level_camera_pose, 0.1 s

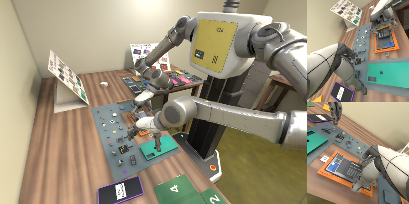R -26 489 613, 4 99 -10, -89 -1 -46, 31, tips 14 19 124, 16 82 125, 7 48 68, -11 47 61. L 4 435 389, 0 100 0, 87 0 -50, 104, tips 9 10 133, 25 -112 135, 6 -113 135, -11 -113 131. Base. Camera 528, 4 54 84, 100 -7 0
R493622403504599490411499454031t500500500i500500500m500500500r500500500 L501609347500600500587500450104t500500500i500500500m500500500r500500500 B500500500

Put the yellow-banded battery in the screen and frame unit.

R495623397505599488411499455015t500510498i501490497m500500501r500500499
